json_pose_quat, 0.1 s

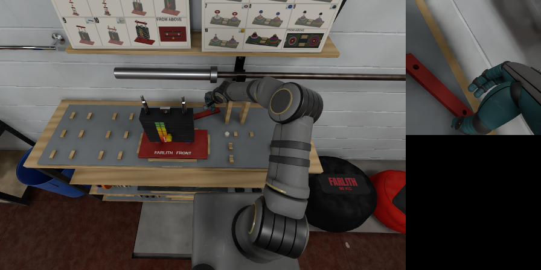R 609 128 114, 0 0 -100, 93 36 -1, 43, tips 12 12 105, 17 67 106, 3 67 105. Base. Head 0 57. Camera 15 164 787, 54 0 -84, 0 -100 0
{"arm": {"position": [0.609, 0.128, 0.114], "rotation": [0.001, -0.565, -0.825, 0.003], "gripper": 0.043, "thumb": [0.012, 0.012, 0.105], "index": [0.017, 0.067, 0.106], "middle": [0.003, 0.067, 0.105]}, "base": [0.000, 0.000, 0.000], "head": [0.001, 0.998]}

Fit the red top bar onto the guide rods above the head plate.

{"arm": {"position": [0.612, 0.133, 0.107], "rotation": [0.000, -0.564, -0.826, 0.003]}}
